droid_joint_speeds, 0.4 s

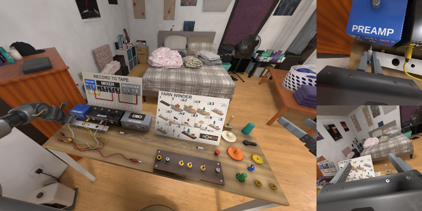R joints -33 58 51 144 -31 -19 -84, 449 -418 1148, 96 26 -7, 24 -95 -18, 110. L joints 61 69 -79 62 -40 -9 -109, 574 713 825, 48 21 -85, -6 -96 -28, 13. Torso joints 734. Base. Camera 139 12 1438, 74 11 -66, 15 -99 0

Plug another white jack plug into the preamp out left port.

[0.00, 0.00, -0.01, 0.00, 0.00, 0.00, 0.00, 0.00, 0.04, -0.07, 0.00, -0.11, -0.02, 0.02, -0.04, 1.00, 0.000, 0.000, 0.000, 0.000]
